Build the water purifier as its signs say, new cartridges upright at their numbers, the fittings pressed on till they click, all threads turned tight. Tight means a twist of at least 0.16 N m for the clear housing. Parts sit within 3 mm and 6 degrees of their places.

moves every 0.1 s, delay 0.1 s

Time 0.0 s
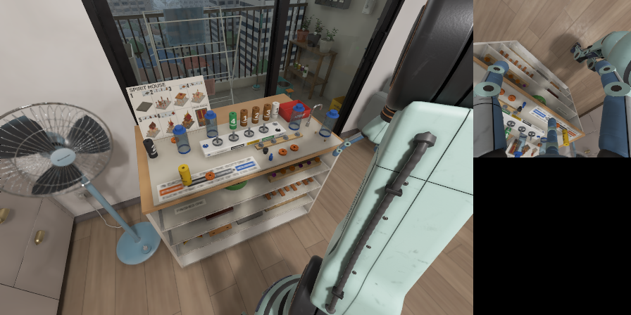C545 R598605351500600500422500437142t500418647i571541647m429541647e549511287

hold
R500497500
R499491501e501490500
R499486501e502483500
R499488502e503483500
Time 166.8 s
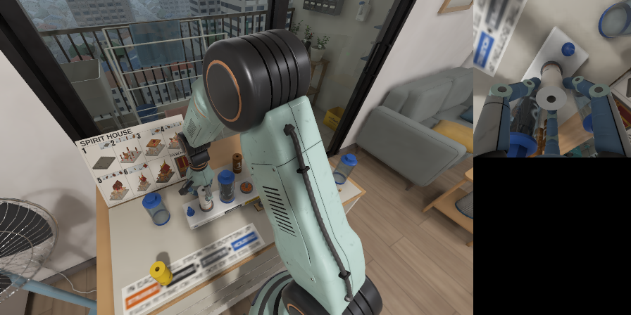C545 R469650350500600498443501582043t500469646i525514646m475514646e508525305

R499484500t500492500m491505500
R499481500i506504500m494504500
R499480499
R496482491
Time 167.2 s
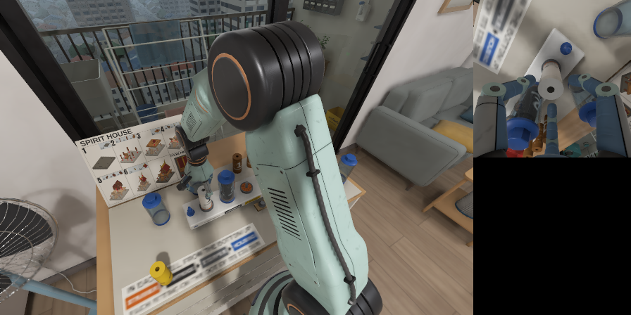C545 R469643350499600498443501582061t500462646i534519646m467519646e510522301

R492484481m499500501
R486489469
R481493458
R478499450
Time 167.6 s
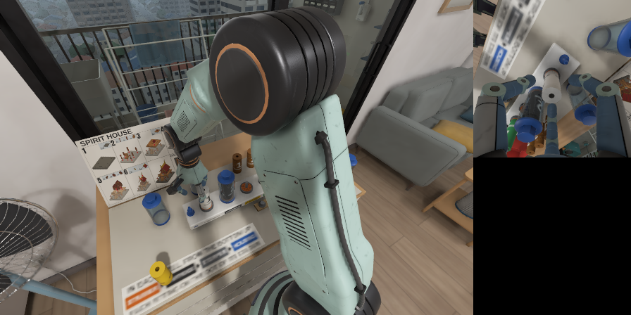C545 R464637337500600499443501582062t500462646i534519646m466519647e511518293

R476504446500500500500
R475507444
R475510444
R475512443500500500500
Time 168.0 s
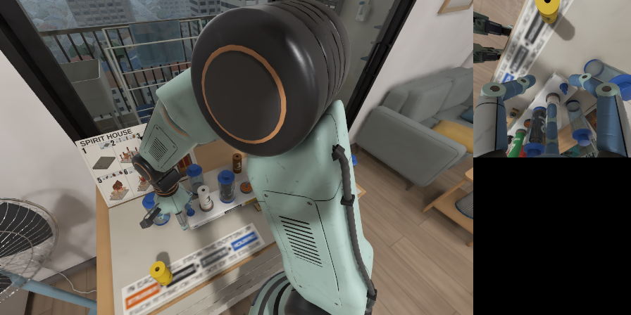C545 R454640313500600500443500582062t500462646i534519646m466519647e508516285

R475513444
R478513452
R482514461
R488513473
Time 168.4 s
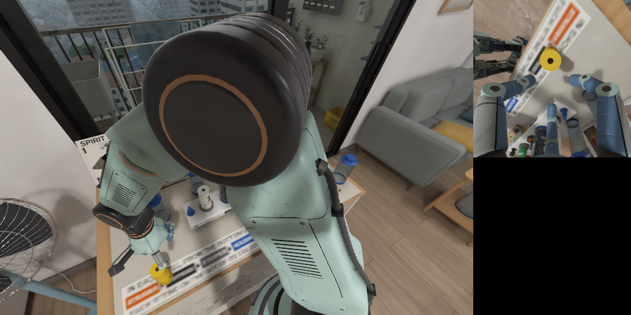C545 R445645294500600501443500582062t500462646i534519646m466519647e503517280

R493512483
R497509492
R499506498
R500503500
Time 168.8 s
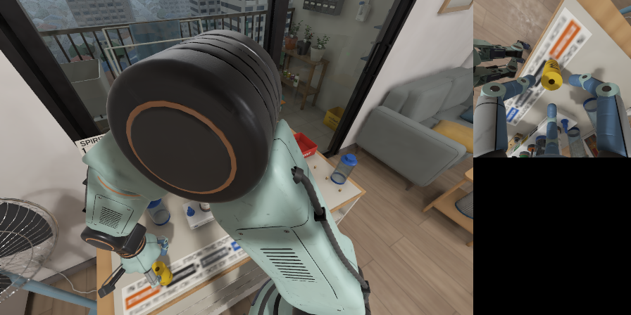C545 R443650287500600500443500582062t500462646i534519646m466519647e497520278

hold
hold
hold
R500509501
R501518501
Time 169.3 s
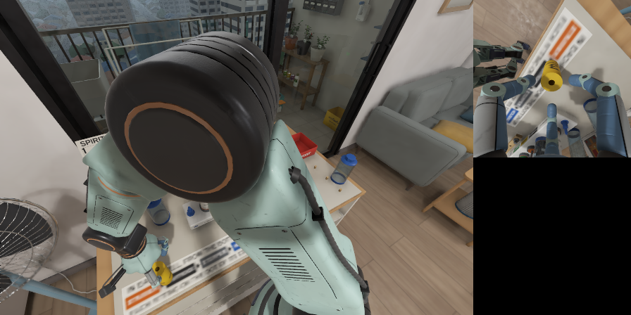C545 R443650287500600500443500582062t500462646i534519646m466519647e496521279

R501522501
R501520501
R501518501
R501514500
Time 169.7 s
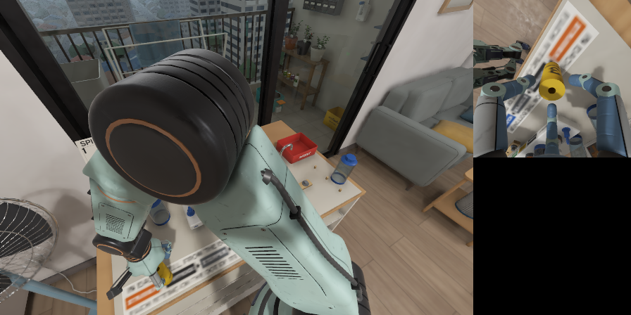C545 R443660287500600500443500582062t500462646i534519646m466519647e490525280

hold
R500502500
hold
hold
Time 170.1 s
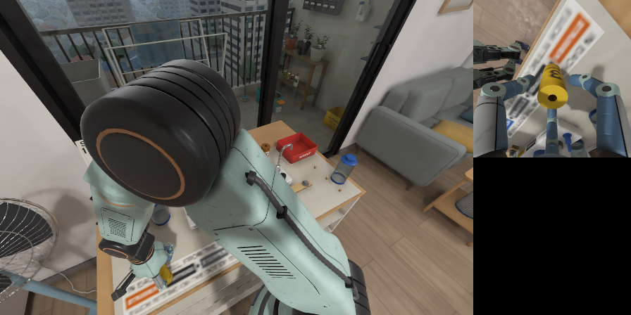C545 R443663287500600500443500582062t500462646i534519646m466519647e488526281

Rt500505501i495498501m506497500
Rt500511501i490495501m511494500
Rt500511500i490494500m511494499
Rt500512500i489494500m510494500
Rt500505499i494496498m506497498
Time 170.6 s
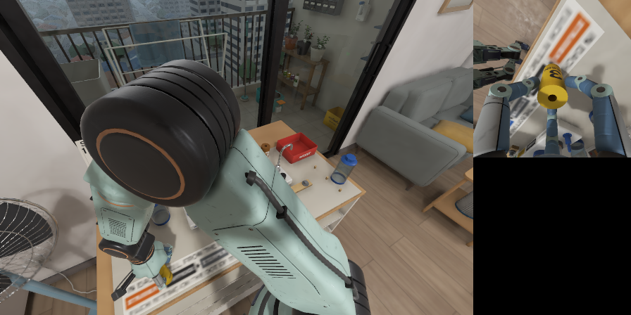C545 R443662287500600500443500582041t500472647i525515647m476514647e488526281

Rt500509496i488493494m511494495
Rt500510495i486491493m513492493
hold
R499498500
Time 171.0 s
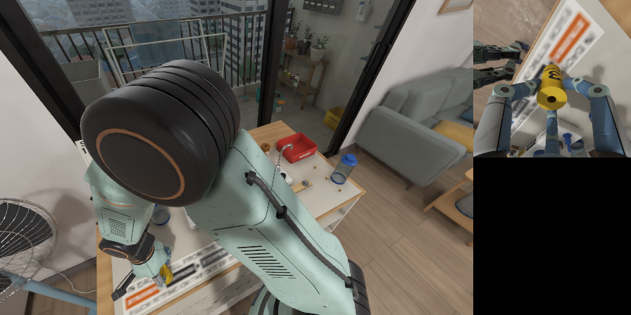C545 R443663287500600500443500582037t500473646i523514646m478513646e488526281

R499489500i487493494m511493495
R500480501
R505474506
R512471514500501500500t500511495i487492494m513493494
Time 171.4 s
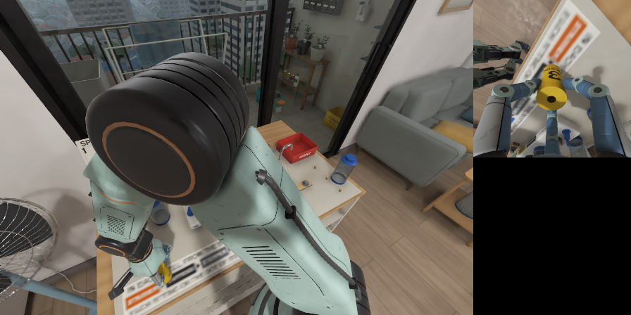C545 R443657288500600500443500582037t500473646i523514646m478512646e494522280

R520469523500502500500t500513495i485490493m515492493
R526467531500503499500t500515494i483489492m517490492
R530466537500504499500i482489491m517489491
R533466540500504500500
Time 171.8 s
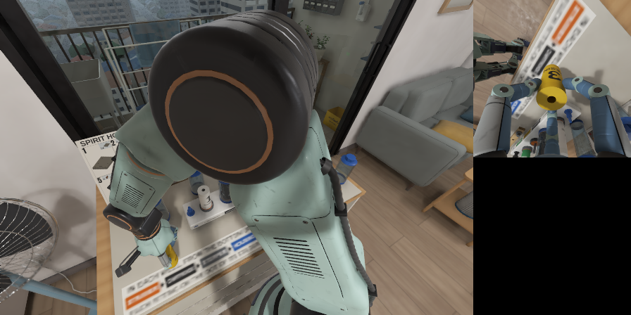C545 R452642299500600500446500584036t500473646i523513646m478513646e510514281

R536465542500504500500
R536466542501504499500
R535467543501504499500
R534468543501503499500
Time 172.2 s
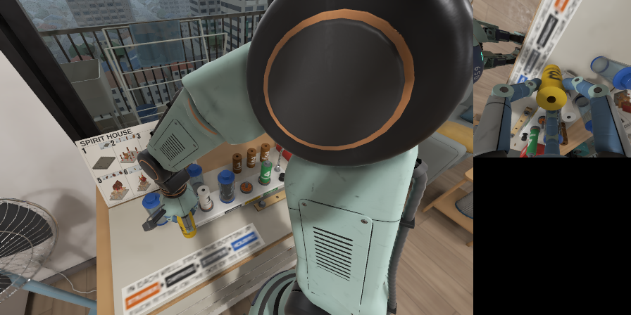C545 R467627318499600499451500587036t500473646i523513646m478512645e524510279

R534469543501503499500
R535471542500504499500
R536474543500504499500
R535478543501504499500
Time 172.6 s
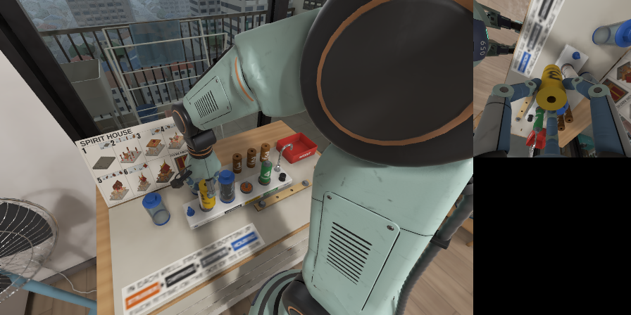C545 R482614336499600499456500590036t500473646i523513646m478512645e530509278

R535484543501504499500
R535489544501504499500
R535496544501504499500
R535503542500504499500
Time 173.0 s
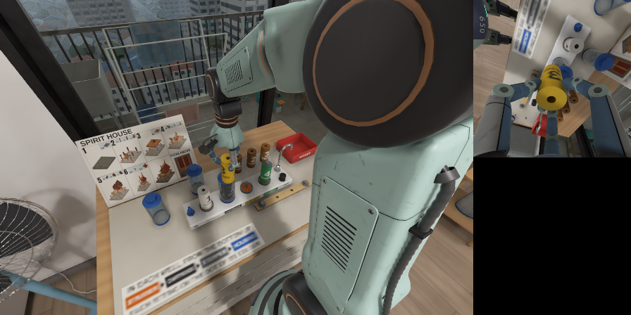C545 R497608355499600500461500592036t500473646i523513646m478512645e530510284

R531512537500503499500
R525519531501503499500
R517526522
R511530513
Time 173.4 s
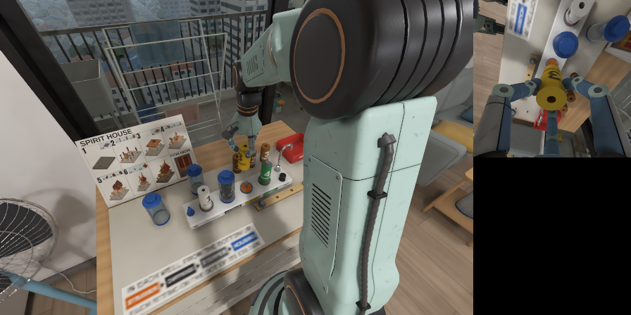C545 R509613370499600499466500594036t500473646i523513646m478512645e529514296

R505532506
R501533501i483488492m516489492
R500532500
R500529500
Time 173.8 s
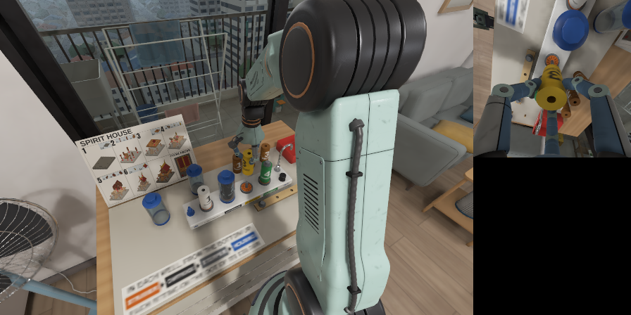C545 R511628373500600500466500594036t500473646i523513646m478512645e528518303

R500524500
R500517499
R500509499
hold
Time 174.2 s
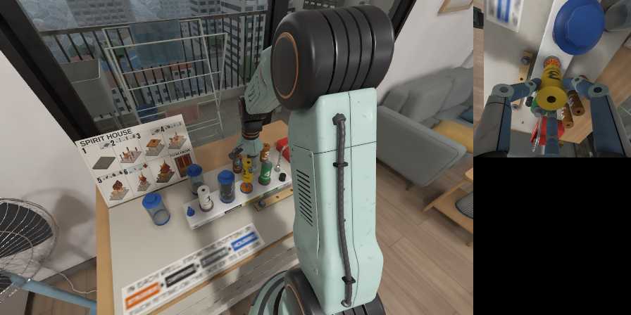C545 R511637372500600500466500594036t500473646i523513646m478512645e527520307

hold
hold
R500504501499500500500
R499509501
R499513501499500500500
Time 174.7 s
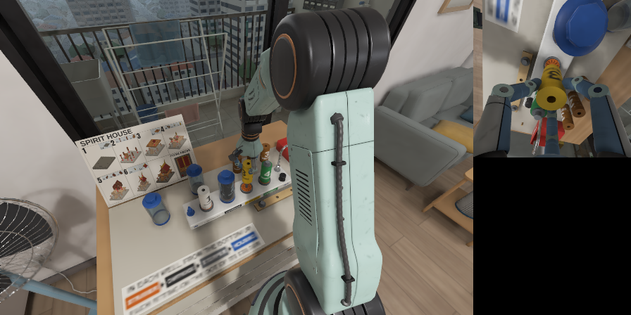C545 R511639373500600499466501594036t500473646i523513646m478512645e526521309

R500515500
R500518500
R500520500
R500518500
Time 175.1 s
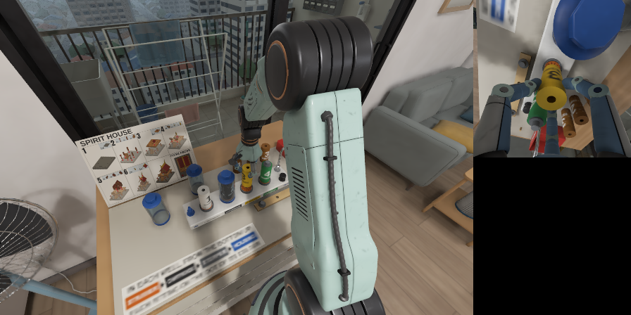C545 R511645373500600498466501594036t500473646i523513646m478512645e526523312

R500513499
R500507499
hold
Rm515488492
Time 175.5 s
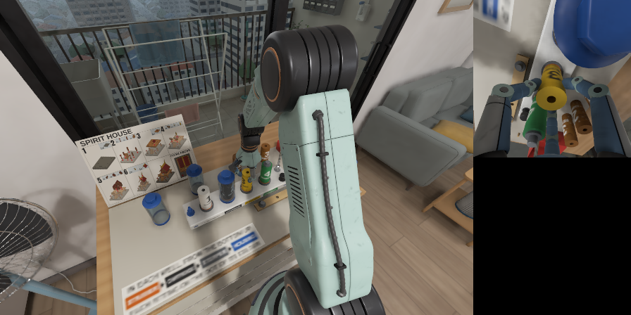C545 R511651373500600498466501594036t500473646i523513646m478512645e525525315

hold
Rt500512495i487491494m512491494
Rt500504499i496497499m504497499
R500500500t500499500i501501500m499501500
R500499500t500497500i503502500m497502500
R500496500t500495500i504502500m496502500
R500486500t500492500i507504500m492504500
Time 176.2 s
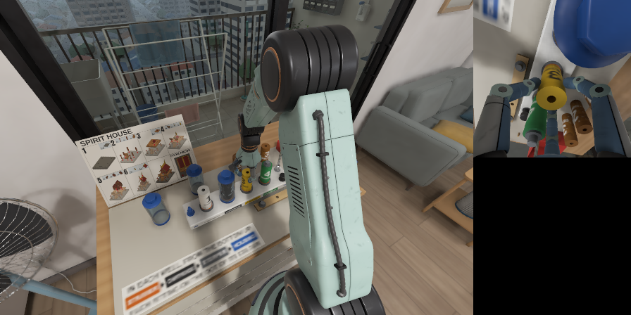C545 R511650373500600498465502594043t500470646i526515646m475514646e525525315

R500475501t500494500i505503500
R507470501500501500500t500497500m496503501
R517470503500502500500
R529474505500503500500
